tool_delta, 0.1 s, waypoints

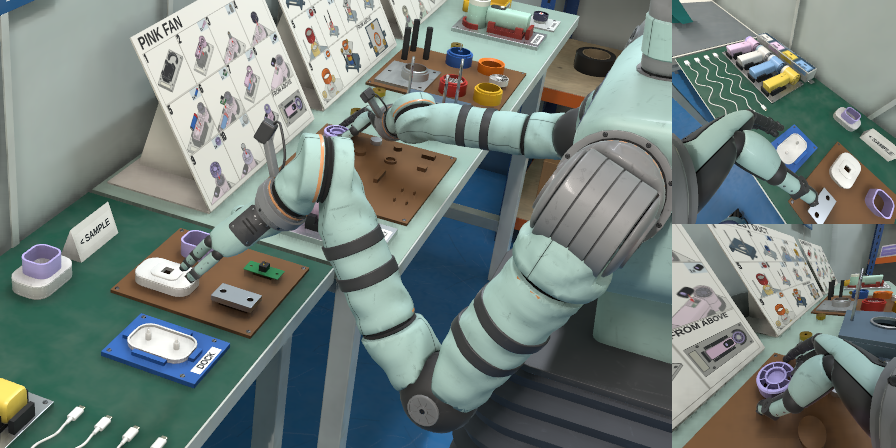R 95 884 1867, -76 63 17, 21 0 98, 42, tips 13 2 104, 13 76 105, 5 37 62. L -74 722 1180, -26 66 71, 65 -43 63, 81, tips 13 10 103, 18 -89 104, 3 -90 105. Base. Camera 897, 5 50 87, 100 -10 0

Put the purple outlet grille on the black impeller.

R500500500500498500492t500505500i500494500m500500499 L500500500500500500500 B500501500
